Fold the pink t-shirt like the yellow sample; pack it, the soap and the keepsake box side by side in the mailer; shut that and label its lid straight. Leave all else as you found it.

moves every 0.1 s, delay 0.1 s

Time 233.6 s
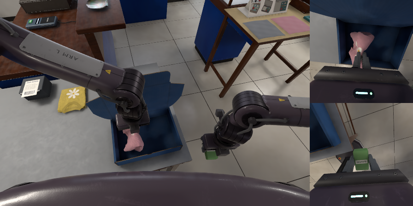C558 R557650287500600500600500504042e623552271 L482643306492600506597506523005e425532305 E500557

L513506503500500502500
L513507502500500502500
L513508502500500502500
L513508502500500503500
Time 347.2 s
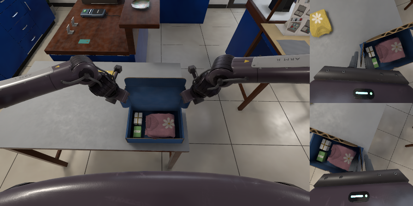C558 R540645347488592538591495541019e606542291 L465645348513592538590505456019e392568283 E500557

hold
hold
hold
hold
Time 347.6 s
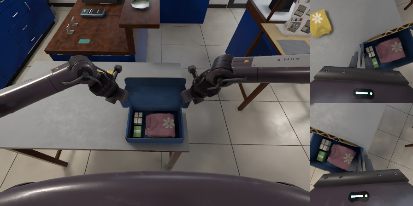C558 R540645347488592538591495541019e606542291 L465645348513592538590505456019e392574282 E500557

Re502507499
Re506518496 Le502503500
Re508524495
Re506527493
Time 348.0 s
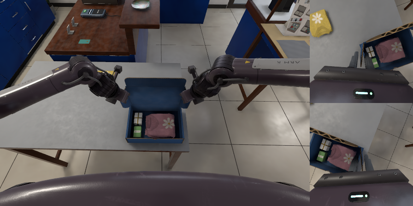C558 R540645347488592538591495541019e608546290 L465645348513592538590505456019e393574281 E500557

Re506527493
Re505526493
R500499499e502524494
Re501523494
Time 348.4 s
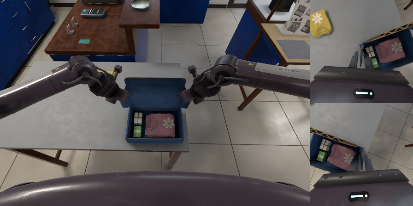C558 R540645347488592538591495541019e611557286 L465645348513592538590505456019e393574281 E500557

Re501524493
Re500524493
Re499524493
Re497524493
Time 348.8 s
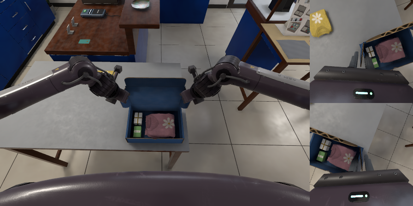C558 R540645347488592538591495541019e612568283 L465645348513592538590505456019e393574281 E500557

Re496524493
Re496518495
hold
hold
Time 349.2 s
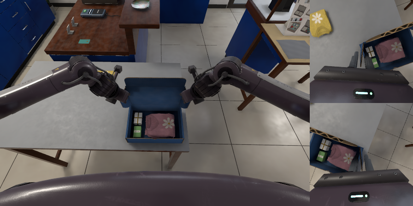C558 R540645347488592538591495541019e611577279 L465645348513592538590505456019e393575281 E500557

R500499499501500500495 L500500499500500500495
hold
R500499499500500500500
R500499499500500500495
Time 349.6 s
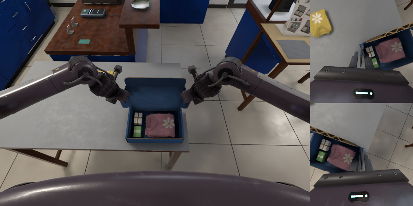C558 R540645347488591539591495541017e611577279 L465645348513592538590505456019e393575281 E500557

R500499499500500500496 L500499498500500500496
R500499499500500500497
R500499499500500500497 L500499499500500500497
hold
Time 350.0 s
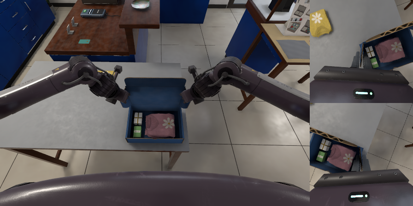C558 R540645347488592538591495541007e611577279 L465645347513592538590505456011e393575281 E500557

R499499499500500500497 L500499499501500500497
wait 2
R500499498500500500505 L500499499
hold
L500499499500500500505
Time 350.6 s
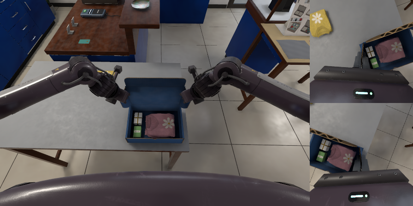C558 R540645347488592538591495541002e611577279 L465645348513592538590505456002e393575281 E500557

hold
hold
hold
hold
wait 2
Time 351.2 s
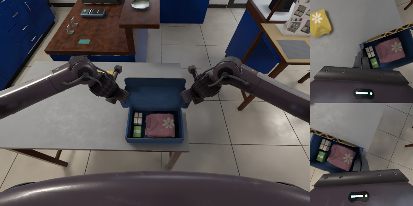C558 R540645347488592538591495541003e611577279 L465645348513592538590505456003e393575281 E500557

hold
R498499498500505501500 L501499498500495499500
R497499498500510501500 L503499498500489498500
R496500497500514502500 L504499498501485498500
R495500497500516502500 L505499498501483498500
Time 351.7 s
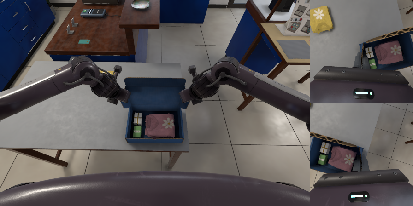C558 R539645347491592539595496532003e610578280 L465645347510592539594504467003e394575282 E500557

R494499497500517502500 L506499497500483498500
R494499498500518502500 L506499498500483498500
R494500499500517502500e486503512 L506499498500483498500
R495500498501514502500e489496512 L505499498501486498500e512500510
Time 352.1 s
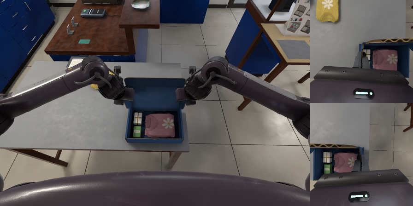C558 R537645346499591541600499505003e605580283 L468645347502591541600501493003e398578286 E500557

R497501495504508501500e498497504 L503501495504492499500e503498503
R498503491507503501500 L502502491507497500500
R499505487509500500500 L501504487509500500500
R499506485510499500500e513508483 L501506485511501500500
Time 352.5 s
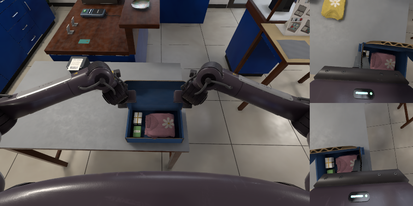C558 R536646344502588548600501494003e604580284 L469646344498588547600499505003e400578286 E500557

R499507485511499500500e515507481 L501506485512501500500
R499507486511499500500 L502507486511501500500
R498508487511500500500 L502507488511501500500
R498508488510500501500 L502507488510501500500
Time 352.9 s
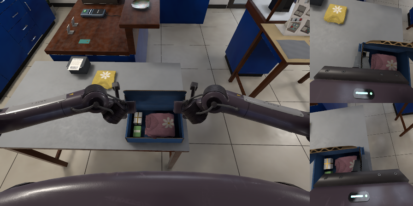C558 R536649339502578562600501494003e611582277 L469649339499578562600498504003e393579280 E500557

R499505491507499500500 L501505491507500500500
hold
R500501499
hold
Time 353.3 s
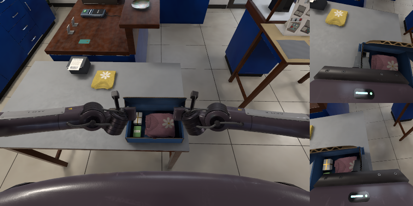C558 R536651336503573568600502494003e614577276 L469651337499573568600498504003e390575279 E500557

hold
hold
Le499507494
Le496515486
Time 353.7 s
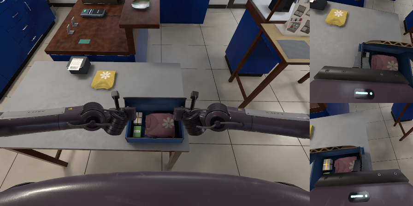C558 R536651336502573568600502494003e614576276 L469651337499573568600498504003e390575279 E500557

L501499499500501500500e497519482
R499500499 Le498520481
Le499520481
Le501519481
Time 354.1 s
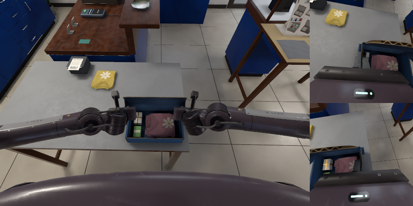C558 R536651336503573568600502494003e614576276 L469651337499573568600498504003e389582271 E500557

Le502519481
Le503519481
Le505519481
Le506519481
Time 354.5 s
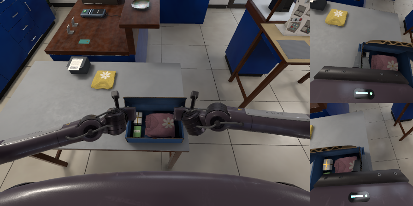C558 R536651336502573568600502494003e614576276 L469651337499573568600498504003e389590263 E500557

Le507519482
Le509520481
Le511521480
Le513520480
